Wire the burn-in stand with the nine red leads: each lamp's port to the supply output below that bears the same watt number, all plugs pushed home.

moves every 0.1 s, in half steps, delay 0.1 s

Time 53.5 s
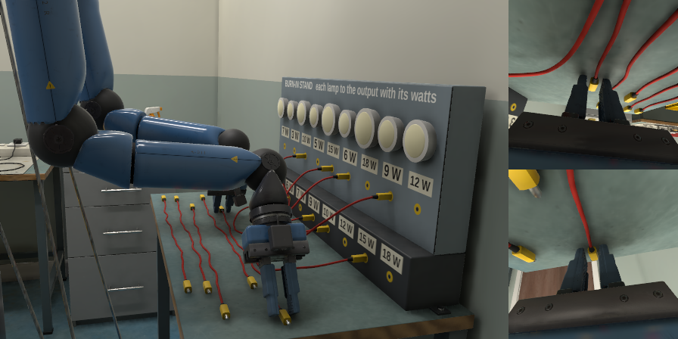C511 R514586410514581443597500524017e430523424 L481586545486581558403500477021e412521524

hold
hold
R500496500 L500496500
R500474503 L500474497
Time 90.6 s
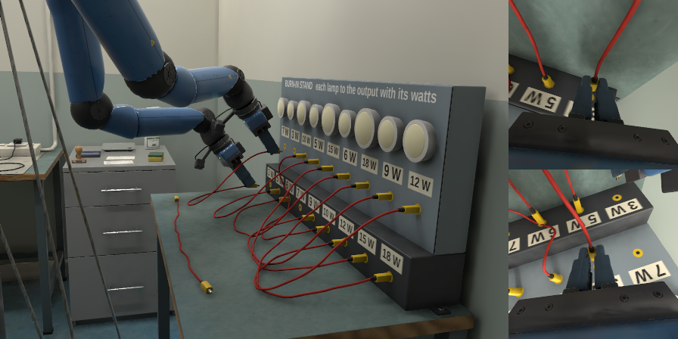C511 R515550568552580530473482595011e450500478 L500579585561579502474518595011e403522533

hold
R522498505 L522498505
R543496512 L542496510501500502500
R543496512 L543496512
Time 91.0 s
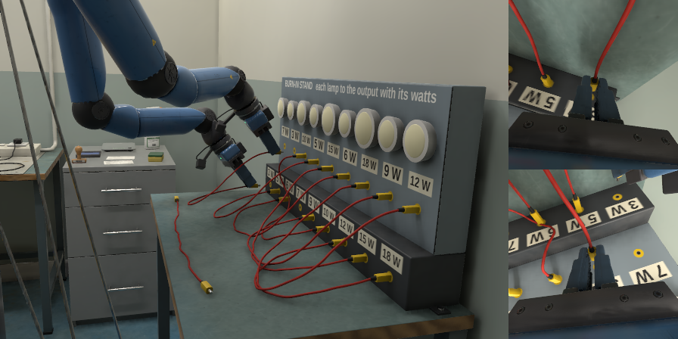C511 R517550568552580530473482595011e452498479 L502579585561579502474518595011e405522534

R533500510 L532500511
R523500507 L523500507
R519498505499500498500 L519498505
R522496505 L523496507
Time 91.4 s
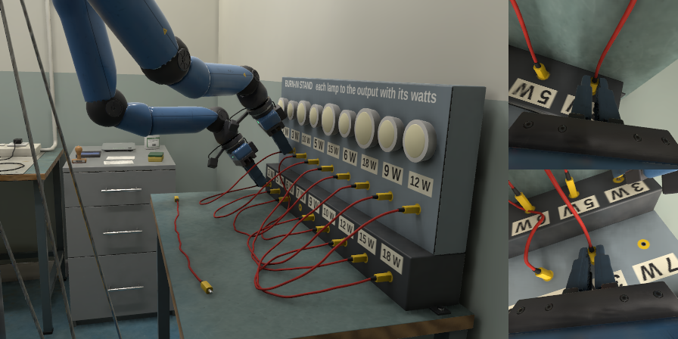C511 R524550570552580529473483595011e456492483 L509579587560580502474517595011e411521538

R526496507 L527498509
R526498507 L526498510
R523498507 L521498507
L518498506
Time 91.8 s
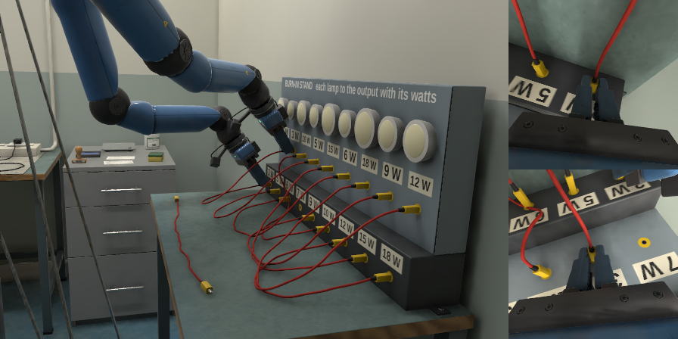C511 R525550571551581529473483595011e459489485 L510579588559581501474517595011e413520540

hold
L518498506
R510500503502500499500 L511500504502500499500
R504500502500500500510 L504500502500500500510
